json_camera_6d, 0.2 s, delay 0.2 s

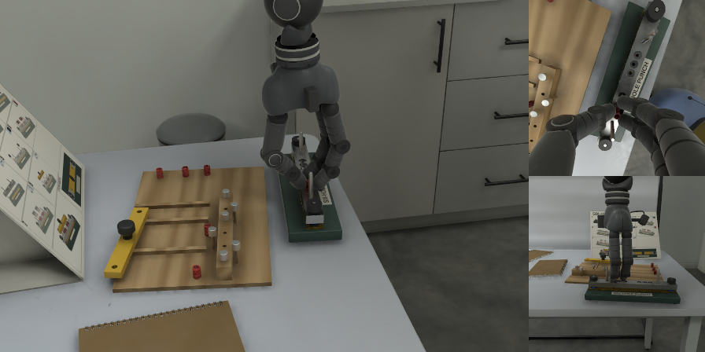R 63 -2 1010, 10 86 49, 94 -24 24, 2, tips 0 -13 176, 15 9 177, -15 13 178. Camera 553, -3 -88 -48
{"arm": {"position": [0.063, -0.002, 1.010], "rotation": [-0.330, -0.441, 0.834, 0.939, -0.244, 0.243], "gripper": 0.002, "thumb": [0.000, -0.013, 0.176], "index": [0.015, 0.009, 0.177], "middle": [-0.015, 0.013, 0.178]}}

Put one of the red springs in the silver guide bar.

{"arm": {"position": [0.063, -0.002, 1.010], "rotation": [-0.330, -0.441, 0.834, 0.939, -0.244, 0.243], "gripper": 0.007, "thumb": [0.000, -0.017, 0.177], "index": [0.015, 0.013, 0.177], "middle": [-0.015, 0.016, 0.178]}}
